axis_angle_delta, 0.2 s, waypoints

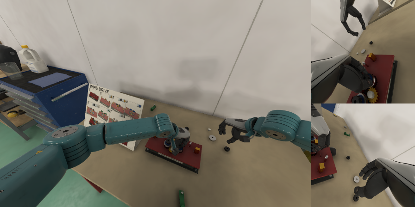R 409 -370 162, 0 0 -100, 100 0 0, 32, tips 15 23 124, 24 71 125, 6 70 125. L 426 -162 100, 0 0 -100, -43 90 0, 16, tips 21 -30 124, 23 -62 125, 5 -60 125. Base. Camera 131 -9 600, 79 -9 -61, -11 -99 0

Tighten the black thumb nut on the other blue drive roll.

right position: 0.0 0.0 0.0; gripper: 3.2; thumb: 0.0 0.0 0.0; index: 0.0 0.0 0.0; middle: 0.0 0.0 0.0
left position: -0.1 -0.1 0.1; rotation: -0.23 0.37 -0.90 0.2; gripper: 0.1; thumb: -0.1 -0.9 -0.3; index: -0.1 0.5 -0.1; middle: 0.0 0.4 -0.2
base: 0.0 0.0 0.0
